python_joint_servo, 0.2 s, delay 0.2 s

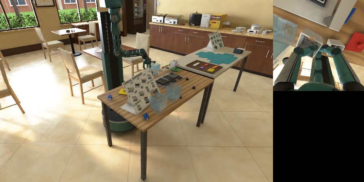R joints -47 -7 105 28 -70 133, 258 260 863, 0 0 -100, 0 -100 0, 0, tips 0 -10 152, 6 3 151, -6 3 151. Torso joints 798. Base. Camera 1655 -775 1613, -73 46 -51, 54 84 -2
arm.servo_j([-0.813, -0.114, 1.834, 0.495, -1.217, 2.328])
arm.gripper.move(0.000)
arm.move_thumb(0.000, -0.010, 0.152)
arm.move_index(0.006, 0.003, 0.151)
arm.move_middle(-0.006, 0.003, 0.151)
torso.move(0.798)
base.move(0.000, 0.000, 0.000)

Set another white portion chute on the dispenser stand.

arm.servo_j([-0.733, 0.090, 2.028, 0.564, -1.649, 2.373])
arm.gripper.move(0.025)
arm.move_thumb(0.000, 0.014, 0.137)
arm.move_index(-0.021, -0.013, 0.128)
arm.move_middle(0.021, -0.012, 0.128)
